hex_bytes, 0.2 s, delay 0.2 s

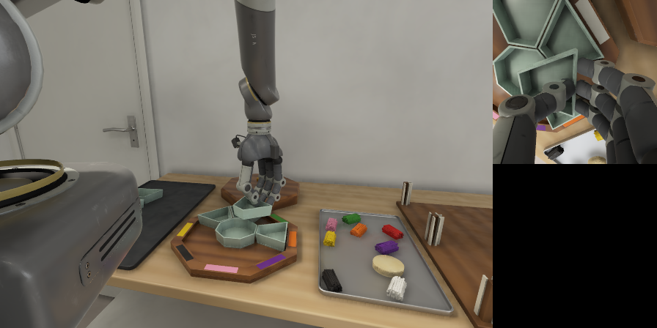R 28 284 671, -1 100 0, 78 1 63, 0, tips 0 -11 175, 30 9 178, 0 9 177, -30 10 178. Base. Camera 1193, -1 27 96, 100 2 0

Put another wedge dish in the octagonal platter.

7D886B8197F780A835FFF800800800800800800800800800800800800800800800
